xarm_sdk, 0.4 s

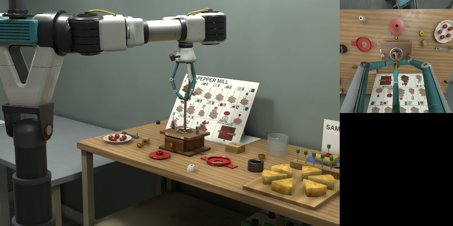R 564 -379 224, 1 -1 -100, 84 54 1, 18, tips 0 -16 199, 13 7 199, -14 6 199. Base. Camera -1251 -803 566, 94 25 -21, 26 -96 1
arm.set_servo_cartesian([564.1, -379.0, 223.8, 179.6, 0.7, 122.8])
arm.set_gripper_position(87)
arm.move_thumb(0.0, -15.8, 199.3)
arm.move_index(12.8, 7.5, 198.7)
arm.move_middle(-14.1, 6.2, 198.7)
base.move(0.0, 0.0, 0.0)

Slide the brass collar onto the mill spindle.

arm.set_servo_cartesian([564.6, -379.3, 142.5, 179.6, 0.7, 122.8])
arm.set_gripper_position(13)
arm.move_thumb(0.0, -4.0, 195.8)
arm.move_index(-0.1, -1.9, 192.9)
arm.move_middle(-1.0, -1.8, 193.7)
base.move(-0.1, -0.2, 0.0)
